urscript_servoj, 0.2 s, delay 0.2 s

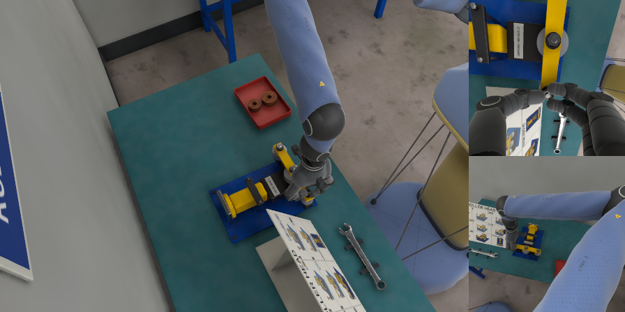R joints 110 26 -118 122 -65 5 -3, 617 -64 118, 0 0 -100, -100 -10 0, 2, tips 0 -14 159, 15 10 161, -15 10 161. Torso joints 750. Base. Camera 909 352 1182, -11 -50 -86, -93 35 -8
servoj([1.9130, 0.4521, -2.0532, 2.1220, -1.1365, 0.0929, -0.0522])
rq_move(251)
set_thumb([0.000, -0.014, 0.159])
set_index([0.015, 0.010, 0.161])
set_middle([-0.015, 0.010, 0.161])
set_torso([0.750])
set_base([0.000, 0.000, 0.0000])

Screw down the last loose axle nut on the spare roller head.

servoj([1.8912, 0.4645, -2.0293, 2.1214, -1.1591, 0.0819, 0.6635])
rq_move(255)
set_thumb([0.000, -0.004, 0.153])
set_index([0.015, 0.000, 0.155])
set_middle([-0.015, 0.001, 0.155])
set_torso([0.752])
set_base([0.000, 0.000, 0.0003])
